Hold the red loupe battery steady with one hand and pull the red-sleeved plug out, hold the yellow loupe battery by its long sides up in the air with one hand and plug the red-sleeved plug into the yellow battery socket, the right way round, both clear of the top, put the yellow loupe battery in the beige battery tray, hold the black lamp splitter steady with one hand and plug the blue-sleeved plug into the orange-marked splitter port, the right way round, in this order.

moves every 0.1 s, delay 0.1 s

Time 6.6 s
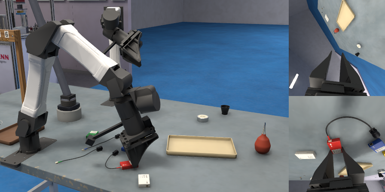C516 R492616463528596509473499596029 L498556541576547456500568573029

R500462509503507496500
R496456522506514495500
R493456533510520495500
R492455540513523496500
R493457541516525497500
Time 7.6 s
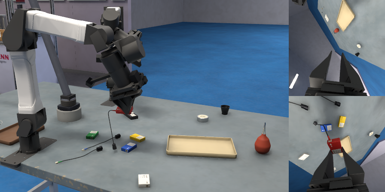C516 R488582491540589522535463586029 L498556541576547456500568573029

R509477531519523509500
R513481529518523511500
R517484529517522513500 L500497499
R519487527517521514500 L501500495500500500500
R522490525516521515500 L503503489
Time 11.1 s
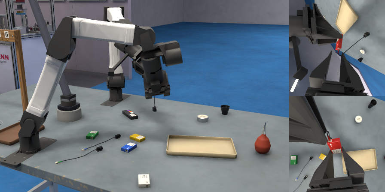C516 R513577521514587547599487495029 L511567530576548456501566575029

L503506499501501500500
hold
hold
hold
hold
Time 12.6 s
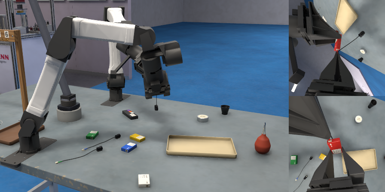C516 R513577521514587547599487495029 L512568530576548457502565576001

hold
hold
hold
hold
R502509492496501501500 L504492501498499499500
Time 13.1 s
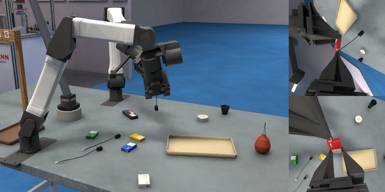C516 R513577521514587547599487495029 L512568530576548457502565576001

R503519482491503503500 L507481502495497497500
R502527475487504504500 L509473503493495495500
R502534467484505505500 L512466504491494493500
R502542459480506507500 L514459506490492492500
R502548451477507508500 L516452507487491491500
R501549450477507509500 L517447507486491491500
R498533466484504507500 L513459503488493493500
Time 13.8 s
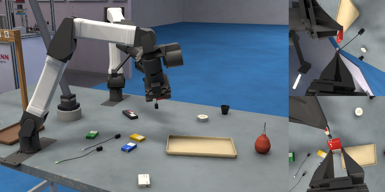C516 R515584514514593534599488492029 L514563532580544458501568573001

R498517482490501503500 L508477501
R498509489494501502500 L505489502497497497500
R499506491495501501500 L503491502498498498500
R499506492496501501500 L504491502497498498500
R500505494
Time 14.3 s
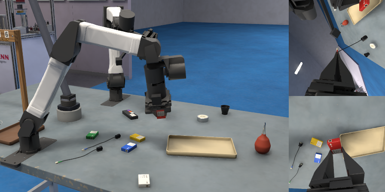C516 R515593503509598517599493489029 L518552533585533460501575566001

L501494501498499499500
hold
hold
hold
hold
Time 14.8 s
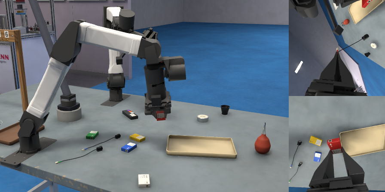C516 R514594502508598516599494488029 L518551533586532460502576565001

hold
hold
hold
hold
hold
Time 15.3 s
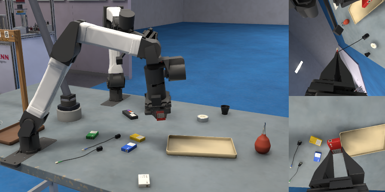C516 R514594502508598516599494488029 L518551533586532460502576565001

R498501496499495498500 L499497502
R495500493498488496500 L497499503499500499500
R491501488497481494500 L495501505498500498500
R488501485496475492500 L493502505497500497500
R486502483496472491500 L493502505496500497500
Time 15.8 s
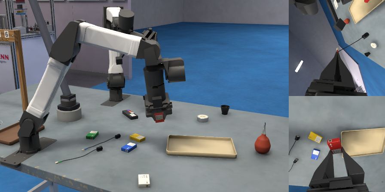C516 R512596500509598515599490503029 L517551534586531460502577564001

R486502483495471491500 L494501506496500497500
R485503481494471491500 L494501506496501497500
R485504480494471492500 L493502506497501497500
R486505479494472492500 L493502506497500497500
R487505479494471492500 L494502506496500497500
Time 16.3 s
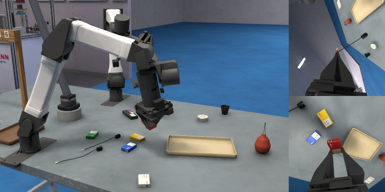C516 R505598491515598513584480550029 L514553537587525457507580560001

R487505478493471493500 L494502507496500498500
R488505477492471493500 L495502508496500498500
R488506477492472492500 L494502508496500497500
R488506477492472492500 L494503508496500497500
R489506476492472493500 L494503508497500498500
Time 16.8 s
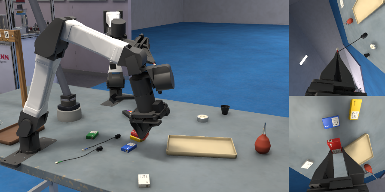C516 R499602480521597511547480586029 L511555540588519456510583555001

R490506476491472493500 L495503508496500498500
R490506476490472494500 L494503508496500498500
R491506476490472494500 L494504509496500498500
R493505476490472494500 L494504509496500498500
R493507477490474494500 L494505510496499498500
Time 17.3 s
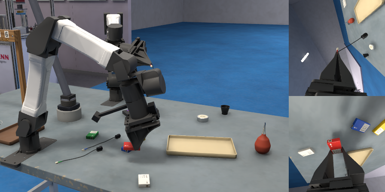C516 R494606469526596508499492600029 L508557543588514455512586550001

R495514485494483496500 L494505509497499498500
R496523494498492499500 L495504509497500498500
R499524499 L495504510496500498500
R500523500 L495505511496500498500
R500517499 L495506510496500498500
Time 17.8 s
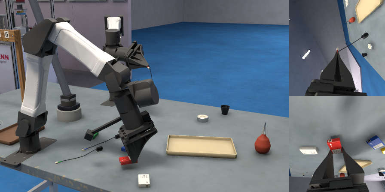C516 R492614463529596506474501597029 L505560548589509454515588545001

R500510500500500500512 L496505511496500499500
R502503500 L496505511496500499500
R502500499500500499523 L496505511496499499500
R500500501 L497505509497499499500
R500500501 L498503507498500499500
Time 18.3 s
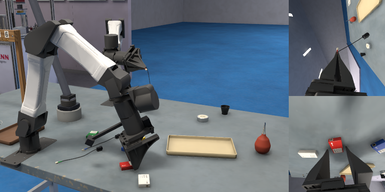C516 R492617462530595505474503597052 L503563553589504454516591539001

L499501504
hold
hold
hold
hold
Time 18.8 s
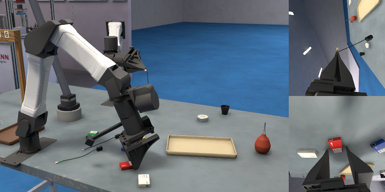C516 R492617462530595505474503597052 L503564554589503454517591538001

hold
hold
R499493501
R498485501
R497473502501501500500
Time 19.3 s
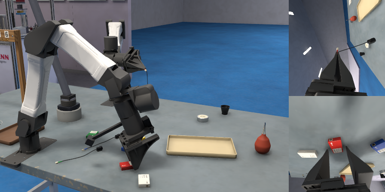C516 R492616462530595505474502597052 L503564554589503454517591538001

R498466504500503500500
R500475518499511501500
R501490533498520504500
R502499544497525504500
R503500545496527503503
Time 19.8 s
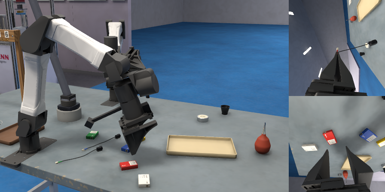C516 R491607469527596501488503599052 L503564554589503454517591538001

R503500544495527500500
R503500543495527498500
R502501543495526496500
R501503542495526494500
R502503542495525491500
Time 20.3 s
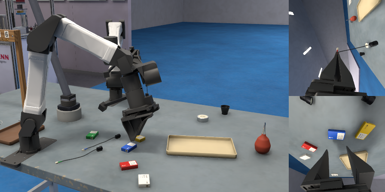C516 R493607491525595482533509594055 L503564554589503454517591538001

R502503540495524489500
R501502532496520490500
R500502522498514493500
R499501512499508496500
R499501504499503499500
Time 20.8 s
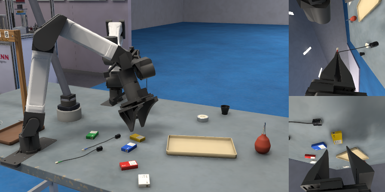C516 R494607508532589467566504575055 L503564554589503454517591538001

hold
hold
R501506499500501500500
R503512498500502500500
R504518498499502500500
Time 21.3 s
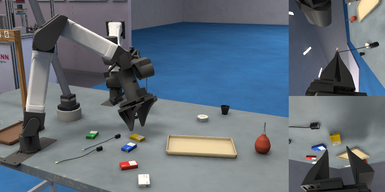C516 R494607509532588466568503573055 L503564554589503454517591538001

R504521496
R503520496500501500500
R502516497
R501510498
R500505499
